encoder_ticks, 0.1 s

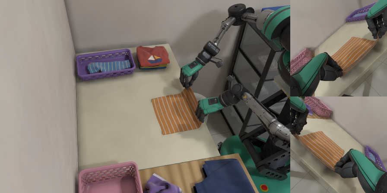R joints 49 73 -55 126 40 -50 51, 494 -211 822, 10 9 -99, 97 20 12, 0, tips 14 41 125, 21 50 126, 3 48 126, -13 47 122, -28 49 109. L joints 84 36 -93 118 30 -68 81, 491 -8 824, 11 -10 -99, -96 23 -13, 0, tips 14 -40 125, 20 -49 125, 3 -49 126, -13 -47 122, -28 -49 110. Torso joints 198. Base. Camera 918 780 1772, -14 -70 -69, -98 20 0
2600,2880,1420,3483,2506,1474,2628,0,14,41,125,21,50,126,3,48,126,-13,47,122,-28,49,109,3004,2462,990,3389,2386,1269,2965,0,14,-40,125,20,-49,125,3,-49,126,-13,-47,122,-28,-49,110,198,0,0,2048

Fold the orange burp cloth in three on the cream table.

2682,2806,1416,3392,2670,1364,2519,0,18,65,114,19,36,120,4,41,122,-13,47,122,-28,49,109,3031,2436,1025,3300,2563,1283,2872,0,18,-68,114,20,-35,119,5,-41,122,-13,-47,122,-27,-49,110,198,0,0,2048
